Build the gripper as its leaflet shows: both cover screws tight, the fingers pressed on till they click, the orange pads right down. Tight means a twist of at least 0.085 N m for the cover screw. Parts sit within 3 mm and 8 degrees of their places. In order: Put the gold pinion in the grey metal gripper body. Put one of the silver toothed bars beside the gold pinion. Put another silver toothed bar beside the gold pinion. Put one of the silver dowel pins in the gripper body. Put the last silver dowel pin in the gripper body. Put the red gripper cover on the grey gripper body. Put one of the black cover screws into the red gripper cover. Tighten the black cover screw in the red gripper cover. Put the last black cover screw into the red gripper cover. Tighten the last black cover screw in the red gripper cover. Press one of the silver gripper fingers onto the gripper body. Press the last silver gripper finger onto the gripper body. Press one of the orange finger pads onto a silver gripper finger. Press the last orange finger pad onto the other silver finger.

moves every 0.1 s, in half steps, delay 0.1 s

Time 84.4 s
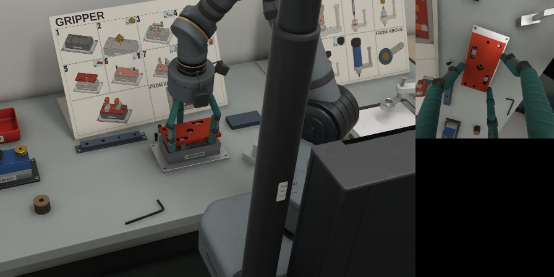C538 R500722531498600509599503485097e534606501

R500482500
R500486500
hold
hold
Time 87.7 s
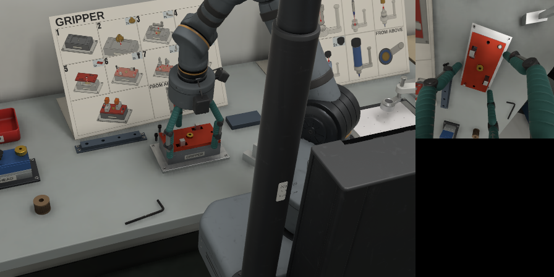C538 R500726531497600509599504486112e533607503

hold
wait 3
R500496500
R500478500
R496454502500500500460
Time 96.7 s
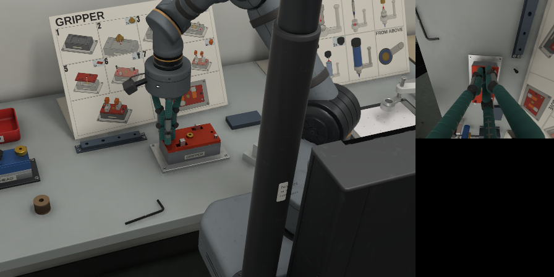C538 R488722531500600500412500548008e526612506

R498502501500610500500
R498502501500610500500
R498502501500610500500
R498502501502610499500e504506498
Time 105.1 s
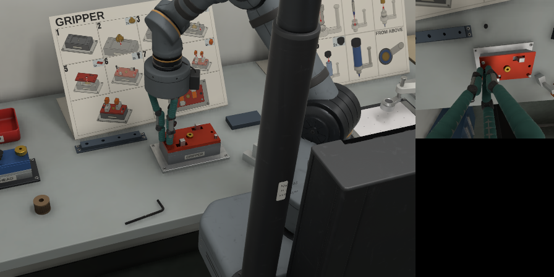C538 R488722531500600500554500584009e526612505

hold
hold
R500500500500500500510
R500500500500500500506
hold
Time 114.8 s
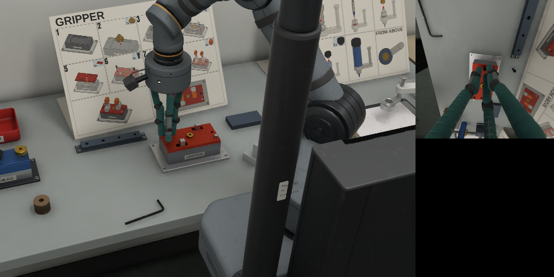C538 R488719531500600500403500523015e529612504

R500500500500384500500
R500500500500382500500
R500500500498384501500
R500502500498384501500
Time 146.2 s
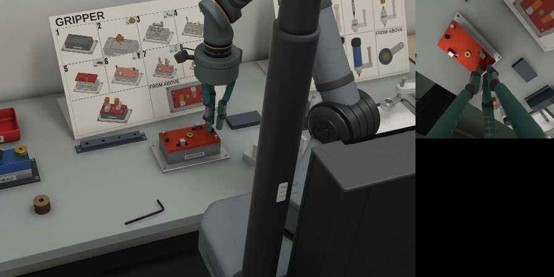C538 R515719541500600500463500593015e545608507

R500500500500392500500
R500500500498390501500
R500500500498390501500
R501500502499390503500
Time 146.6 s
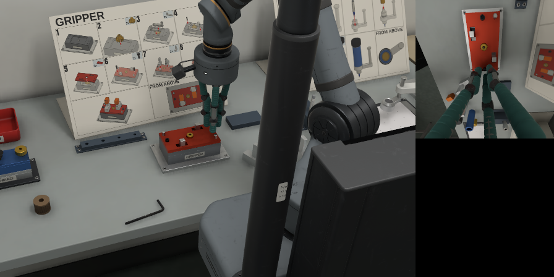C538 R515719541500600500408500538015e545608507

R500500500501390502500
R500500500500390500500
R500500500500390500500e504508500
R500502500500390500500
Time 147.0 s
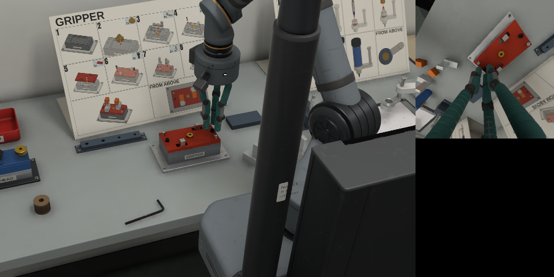C538 R515719541500600500409500458015e546608507

R502500499500390500500
R500500500498390501500
R498500501498390501500
R500500500500390500500
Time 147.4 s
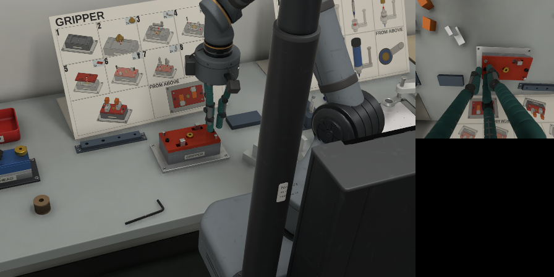C538 R515719541500600500469500405015e546609507

R500500500500390500500
R500500500500390500500
R500500500500390500500
R500500500500390500500
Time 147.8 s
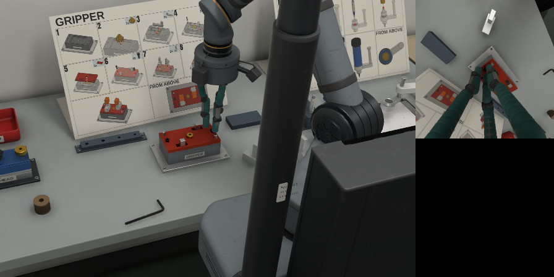C538 R515719541500600500549500413015e546609507

R500500500500390500500
R500500500500394500500
R500500500500412500500
R500502500500432500500
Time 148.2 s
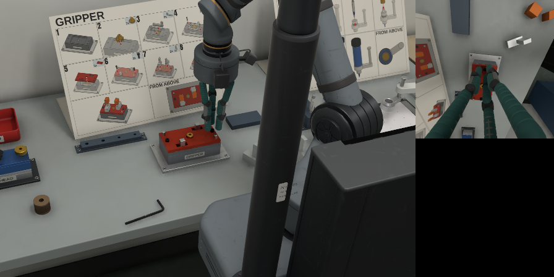C538 R515719541500600500597500475015e546609507

R500512500500438500500
R500520500498442501500
R500516500498462501500
hold
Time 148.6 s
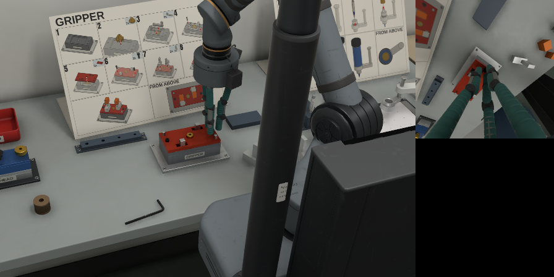C538 R515722541501600499597500524015e545610508

R502500499
hold
R500500500500502500485
hold
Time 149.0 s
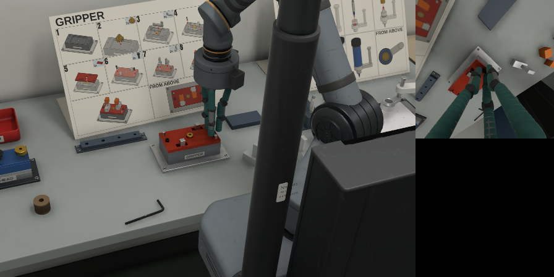C538 R515722541500600499596500530015e545610509

R500498500500508500500
R500498500502534499500
R500498500502564499500e505502496
R500498500500588500500
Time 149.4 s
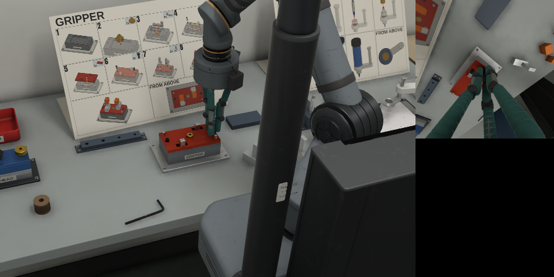C538 R515722541500600500598500519009e545610508

R500498500500604500500
R500498500500612500500
R500498500500612500500
R500498500500614500500
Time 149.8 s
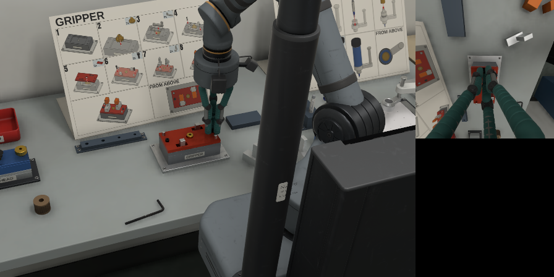C538 R515722541500600500585500448008e545610508

R500498500500614500500
R500498500500612500500
R500498500499612498500e504502498
R500498500499614498500
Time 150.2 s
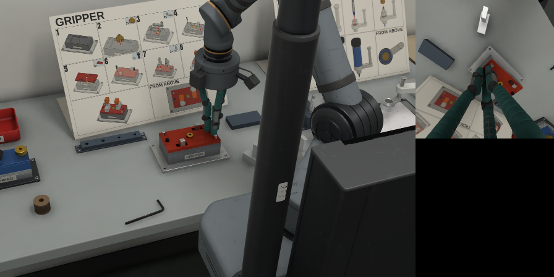C538 R515722541500600500518500402008e545610508

R500498500500614500500
R500498500501614502500
R500498500500614500500
R500498500500612500500
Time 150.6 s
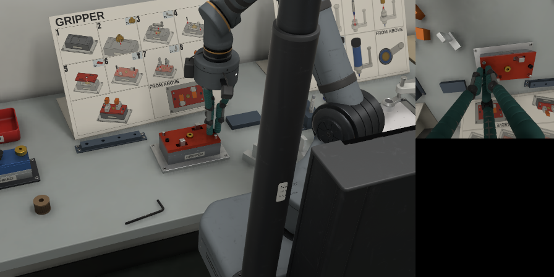C538 R515722541500600500437500422008e545610508

R500498500500612500500
R500498500502614499500e503502496
R500498500501614497500
R500498500500612500500
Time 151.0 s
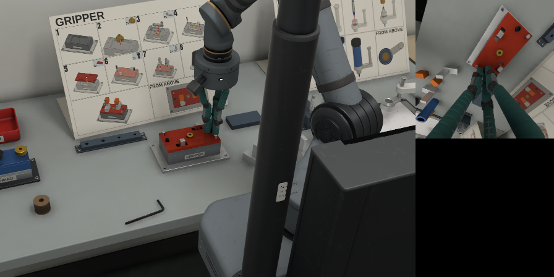C538 R515722541500600500400500495008e545610508

R500498500500614500500
R500498500500614500500
R500498500502612499500
R500498500502612499500
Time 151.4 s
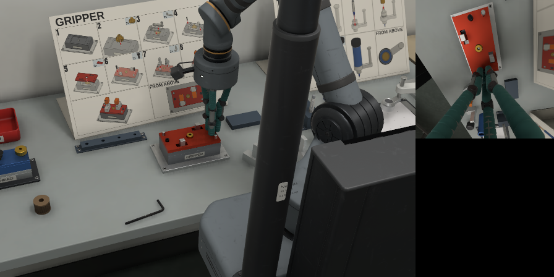C538 R515722541500600500430500572008e545610509

R500498500500610500500
R500498500500590500500
R500498500499564498500
R500498500499536498500
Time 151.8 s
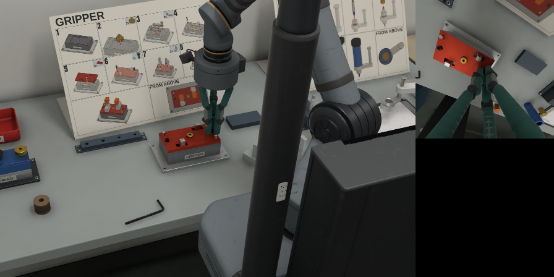C538 R515722541500600500500500600008e544609508

hold
hold
hold
hold
hold
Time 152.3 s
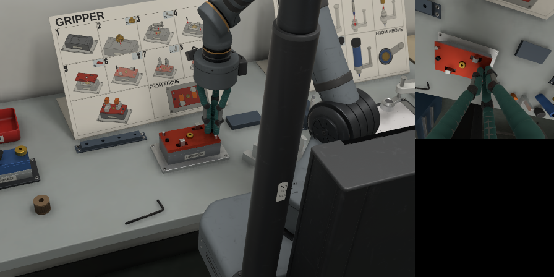C538 R515722541501600500516500599008e544610509

R500496500
hold
hold
R500496500501500502510
R500496500501500502507
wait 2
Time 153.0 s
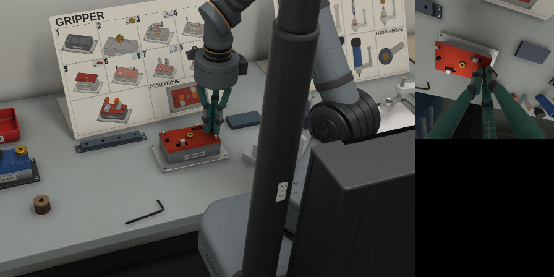C538 R515722541500600500516500599013e545609508

R500496500499482498500
R502482499499450498500e511498490
R500480500500428500500
R502490499501422502500
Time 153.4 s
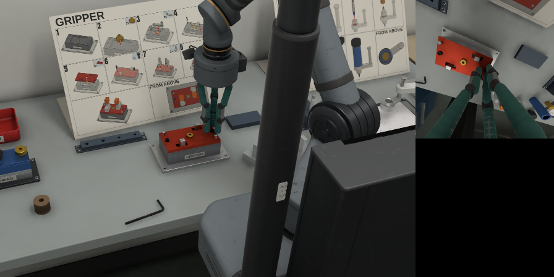C538 R515720541500600500499500600015e545609508

R500498500500416500500
R500500500500404500500
R500500500500394500500
R500500500498390501500
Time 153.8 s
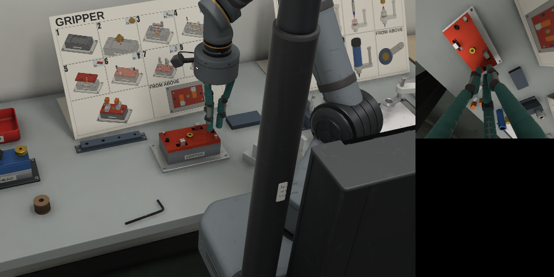C538 R515719541500600501439500579015e546609507

R500500500498390501500
R500500500500390500500
R500500500500390500500
R500500500500390500500
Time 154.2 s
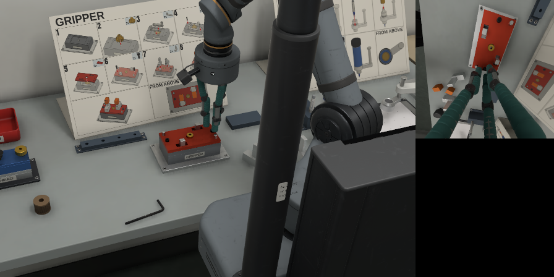C538 R515719541500600500400500509015e546608507

R500500500498390501500
R500500500498390501500
R500500500500390500500
R500500500500390500500
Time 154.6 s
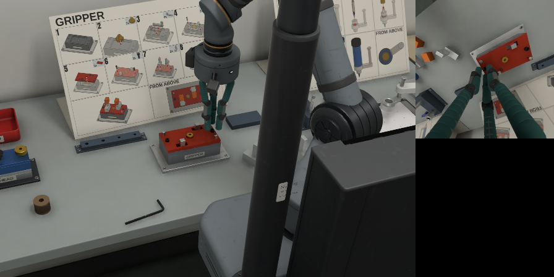C538 R515719541500600500426500433015e546609507

R500500500500390500500
R500500500498390501500
R500500500498390501500e506504499
R498500501500390500500
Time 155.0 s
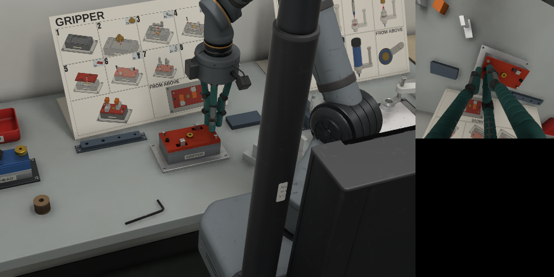C538 R515719541500600500499500400015e546609507

R500500500501390502500
R500500500500390500500
R500500500500390500500
R500500500500390500500
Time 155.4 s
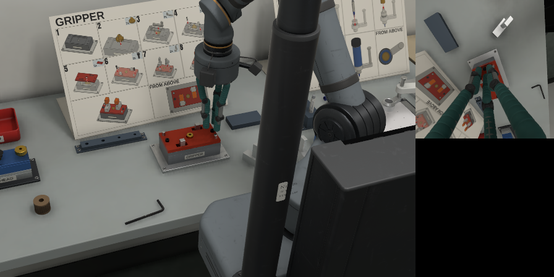C538 R515719541500600500573500431015e546609507

R500500500500402500500
R500500500500424500500
R500506500500438500500
R500518500500438500500
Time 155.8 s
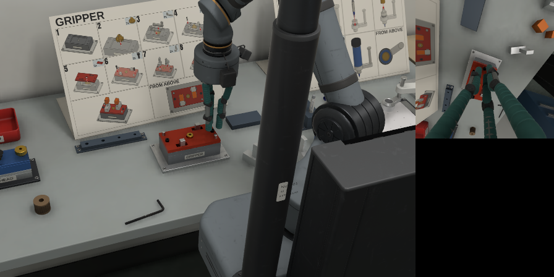C538 R515719541500600500600500495015e546609507

R500518500500450500500
R500510500500476500500
hold
hold
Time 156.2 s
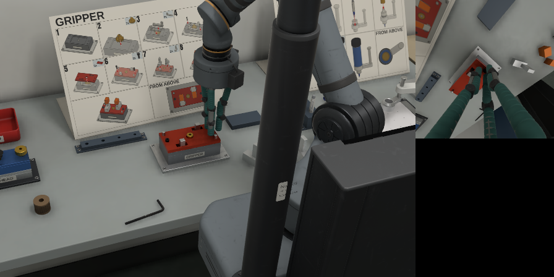C538 R515722541501600500596499529015e545610508

hold
hold
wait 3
R500502500500502500485
R500504500500508500500
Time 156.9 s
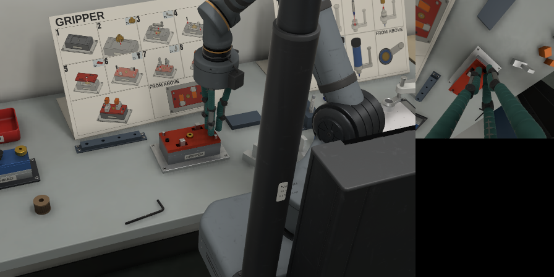C538 R515722541501600500596499528015e545610508

R500504500500534500500
R500500500500562500500
R500500500500588500500e504508500
R500500500500604500500
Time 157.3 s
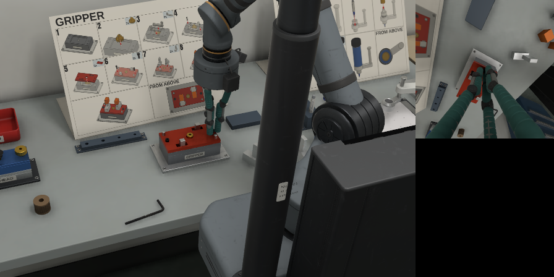C538 R515722541500600500600500496009e545610508

R500500500500612500500
R500500500500614500500
R500500500500612500500
R500500500500612500500
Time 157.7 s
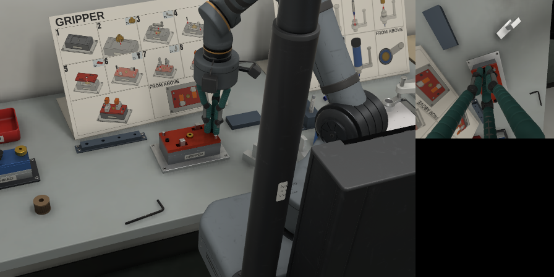C538 R515722541500600500564500423008e546611508

R500500500500614500500
R500500500500614500500
R500500500500614500500
R500500500500612500500
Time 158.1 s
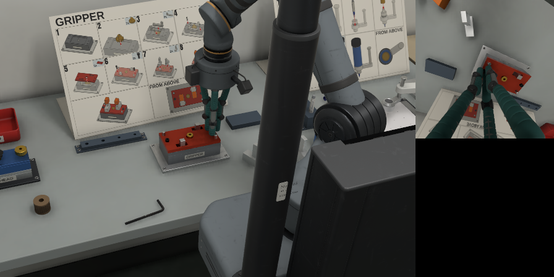C538 R515722541500600500485500401008e545610508

R500502500500612500500
R500502500500614500500e502504499
R500502500500614500500
R500502500500612500500
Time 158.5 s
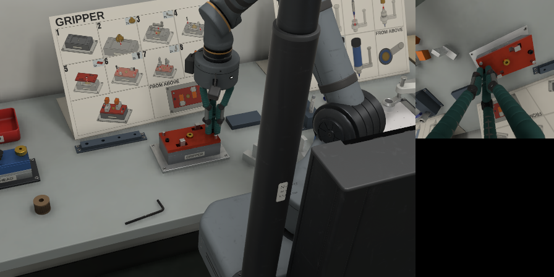C538 R515722541500600500416500446008e545610508

R500502500500612500500
R500502500500614500500
R500502500500614500500
R500502500499612498500
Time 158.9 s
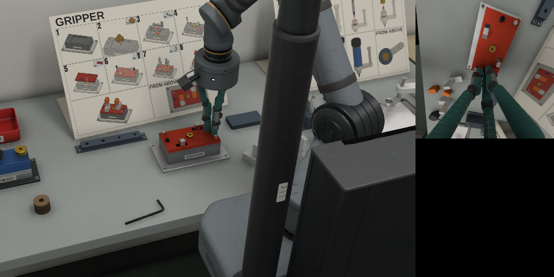C538 R515722541500600501404499527008e545610508

R500502500499612498500e501508502
R500502500500614500500
R500502500500614500500
R500502500500610500500
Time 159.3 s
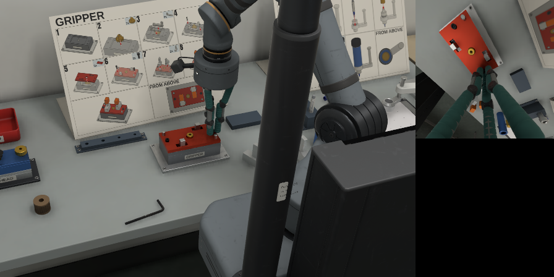C538 R515722541500600500456500590008e545611508

R500502500501590497500
R500502500502564499500
R500502500500534500500
hold
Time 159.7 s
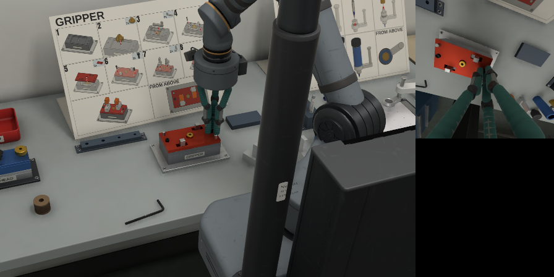C538 R515722541500600501514499599008e545610508

hold
R500500500500500500510
R500500500500500500506
hold
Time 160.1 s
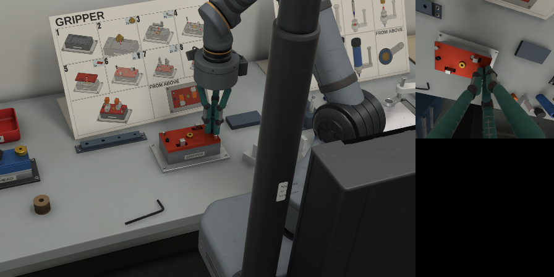C538 R515722541500600500516500599010e545610508

hold
R500498500500494500500
R500488500500466500500
R498478501500436500500
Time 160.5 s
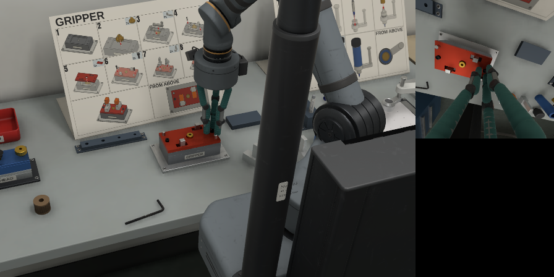C538 R515722541500600500511500599015e545610508

R498482501500424500500
R500494500500420500500
R500500500500410500500
R500500500500398500500
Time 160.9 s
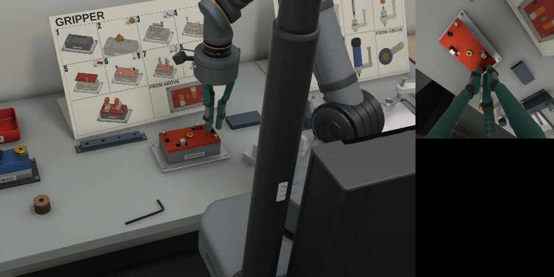C538 R515719541500600501455500589015e546609507

R500500500498390501500
R500500500498390501500
R501500502500390500500
R500500500500390500500
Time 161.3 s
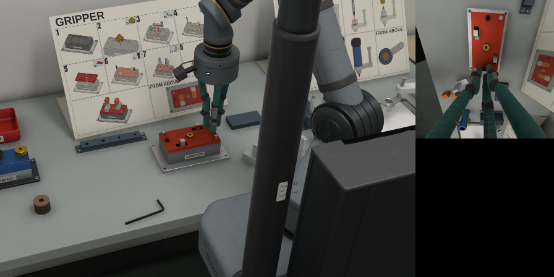C538 R515719541500600500404500529015e546609507

R500500500500390500500
R500500500500390500500e505506497
R500500500498390501500
R502500499498390501500
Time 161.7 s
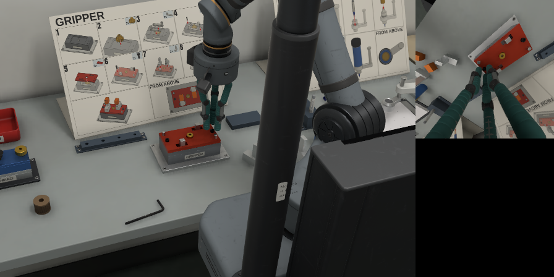C538 R515719541500600500414500449015e546609507

R500500500500390500500
R500500500500390500500
R500500500498390501500
R500500500498390501500
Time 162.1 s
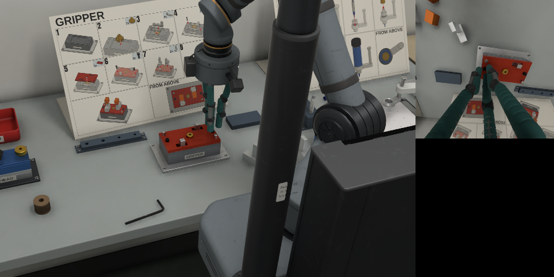C538 R515719541500600500478500402015e546609507

R500502500500390500500
R500500500501390502500
R500500500501388502500
R500500500500390500500
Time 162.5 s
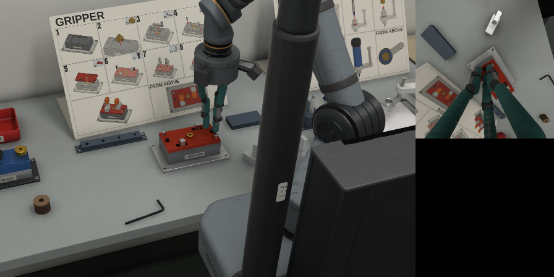C538 R515719541499600500557500418015e546609507

R500500500500390500500
R498500501500394500500
R500500500500412500500
R500502500500432500500
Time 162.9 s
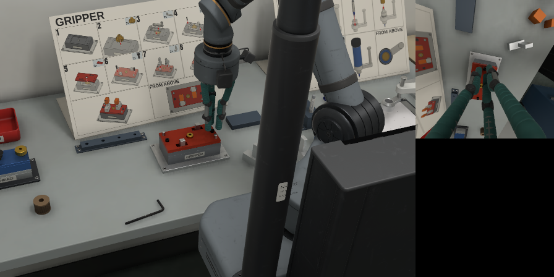C538 R515719541500600500599500483015e546609507

R500512500500438500500
R500520500500442500500
R500514500500462500500
hold
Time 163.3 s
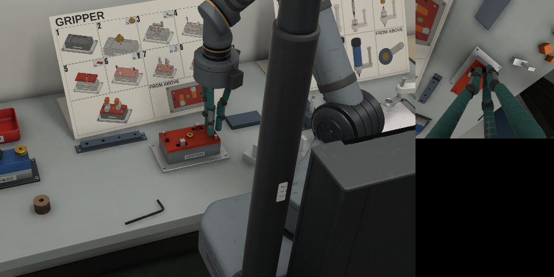C538 R515722541500600500596500527015e545610508

hold
hold
R500502500500502500485
R500502500500510500500e505504497
R500500500500534500500e505504497
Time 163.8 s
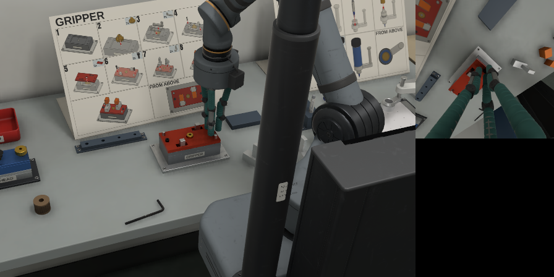C538 R515722541500600500596500529014e545610508

R500500500500562500500
R500500500500588500500
R500500500500606500500
R500500500500612500500
